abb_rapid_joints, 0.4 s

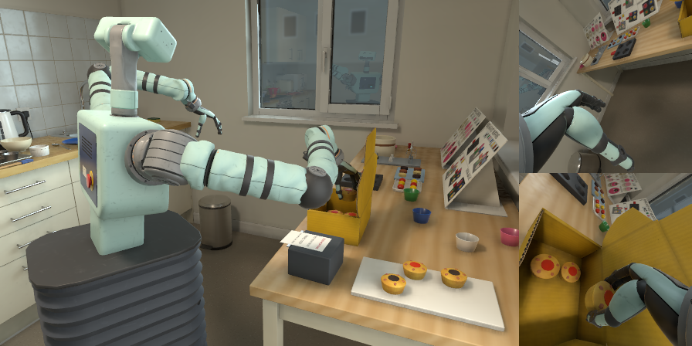R joints 67 48 -47 90 73 -108 86, 613 -235 128, -4 -20 -98, 99 -16 -1, 39, tips 13 12 105, 18 63 106, 4 64 105. L joints 5 123 6 122 108 -55 60, 440 350 253, 0 0 -100, -100 0 0, 81, tips 13 10 103, 18 -89 104, 3 -90 105. Torso joints 247. Base. Camera -186 -941 515, 53 79 -29, 83 -56 -2
T_ROB_R: MoveAbsJ [66.8,47.9,-47.0,89.9,72.6,-108.4,85.8], vmax, fine, tool0;
T_ROB_R: g_MoveTo 38.7;
T_ROB_R: Set_thumb [12.8,12.2,104.8];
T_ROB_R: Set_index [18.1,62.9,105.8];
T_ROB_R: Set_middle [3.5,63.9,105.1];
T_ROB_L: MoveAbsJ [5.3,122.6,6.1,122.4,107.9,-54.6,60.3], vmax, fine, tool0;
T_ROB_L: g_MoveTo 80.6;
T_ROB_L: Set_thumb [12.7,10.3,103.3];
T_ROB_L: Set_index [17.8,-89.0,104.3];
T_ROB_L: Set_middle [3.5,-89.5,105.3];
Set_torso [247.5];
Set_base [0.0,0.0,0.0];

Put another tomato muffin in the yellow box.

T_ROB_R: MoveAbsJ [66.5,48.1,-47.0,90.3,71.6,-107.8,85.7], vmax, fine, tool0;
T_ROB_R: g_MoveTo 34.7;
T_ROB_R: Set_thumb [12.9,15.1,104.6];
T_ROB_R: Set_index [18.0,61.4,105.6];
T_ROB_R: Set_middle [3.5,62.4,104.2];
T_ROB_L: MoveAbsJ [5.1,122.7,6.1,122.3,108.0,-54.5,60.2], vmax, fine, tool0;
Set_base [0.0,-0.1,0.0];
